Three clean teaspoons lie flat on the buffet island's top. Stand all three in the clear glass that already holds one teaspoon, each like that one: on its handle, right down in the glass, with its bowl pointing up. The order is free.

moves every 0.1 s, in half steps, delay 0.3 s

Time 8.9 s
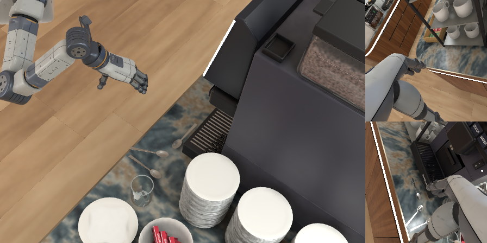C556 R481766457501600500599499514096t515488623i521606624m504606625r487607622l472604602e409764447 L525733552500600500401500486096t515512623i521394624m504394625r487393622l472396602e464713598

hold
Rm500498500
Ri498500500m500481499r500489501l500498501
Ri496500500m500456485r500458494l502476507
Ri495500500m502445462r502437467l506446496
Rm502459456r503449447l507439468
Ri498500500m502482469r502476456l505461455
Rl501489465
Rm500499493r500500496l500501484
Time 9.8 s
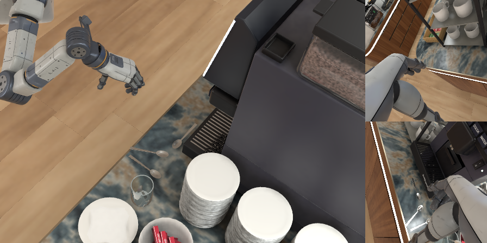C556 R481766457501600500599499514076t515488623i517605624m505553600r488551603l476563606e409764447 L525733552500600500401500486096t515512623i521394624m504394625r487393622l472396602e464713598

Rr500500498l500501494
R502500501500504500500r500501496l501500497
R504502500502512501500
R511508501504520502500r500500498
R519512502504526500500r500500499
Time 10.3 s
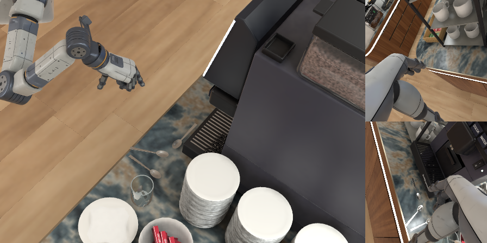C556 R481766457501600500599499513072t515488623i516605624m506544575r490539569l478539561e409764447 L525733552500600500401500486096t515512623i521394624m504394625r487393622l472396602e464713598

R534520503504532500500
R548530505506536501500
R559542506507536499500
R567550508505536498500
R574562508505538498500
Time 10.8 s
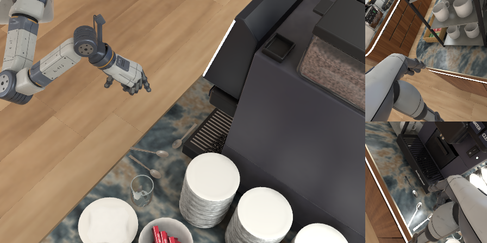C556 R487770457500600503600500490072t515488623i516605624m506543575r490540566l479539560e410763447 L525733552500600500401500485096t515512623i521394624m504394625r487393622l472396602e464713598

R575570509505538498500
R572576508505536498500e548432487
R565582507506536496500e561410493
R556590504506536496500
R546592502504536495500
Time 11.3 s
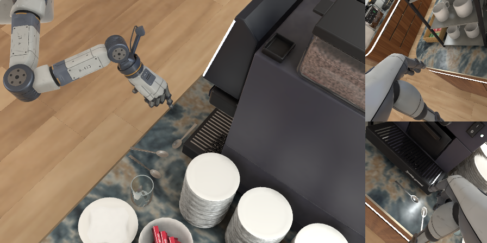C556 R504784460502600508592501460072t515488623i516606624m506543575r490540566l479539560e418754444 L525733552500600500401500485096t515512623i521394624m504394625r487393622l472396602e464713598

R535586501502532496500
R522578504504526497500
R512566503504520497500e565486535
R505552503502516496500e550490530
R502530501502510496500e531498519
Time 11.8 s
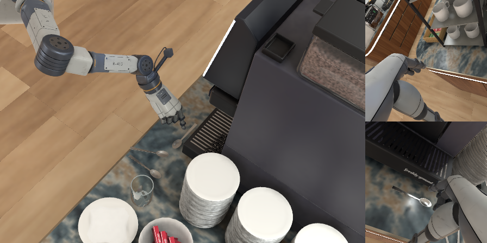C556 R519809461508599510573501432072t515488623i516606624m506543575r490540566l479539560e440729448 L526733552500600500401500485096t515512623i521394624m504394625r487393622l472396602e464713598

R500512500
R500502500500502500500
hold
hold
R503502499
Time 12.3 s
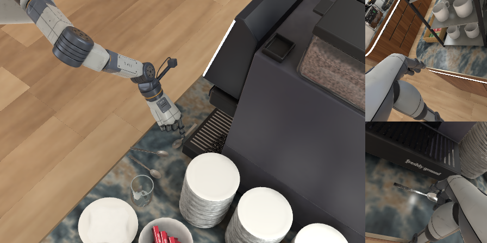C556 R521819461511599512566501425072t515488623i516606624m506543575r490540566l479539560e451727454 L525733552500600500401500485096t515512623i521394624m504394625r487393622l472396602e464713598

R506504496
R508506497
R510506498
R510506498499500502500e515498511
R508506497e517494515
